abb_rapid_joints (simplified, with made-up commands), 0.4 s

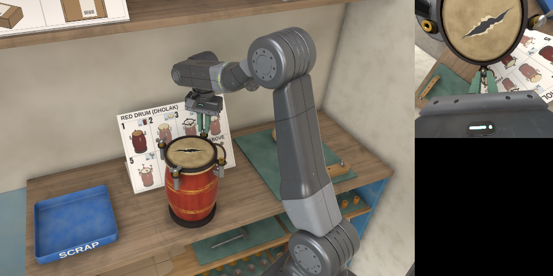R joints 3 34 75 0 71 59, 578 -90 294, 0 0 -100, 88 48 0, 12. Torso joints 474. Base. Camera -112 510 967, 59 -52 -62, -66 -75 0
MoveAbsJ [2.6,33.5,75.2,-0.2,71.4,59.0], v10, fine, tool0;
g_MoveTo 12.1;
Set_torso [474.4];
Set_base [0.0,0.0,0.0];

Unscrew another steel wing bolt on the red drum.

MoveAbsJ [2.7,33.5,75.3,0.1,71.2,13.6], v10, fine, tool0;
g_MoveTo 42.1;
Set_base [0.0,0.1,0.0];
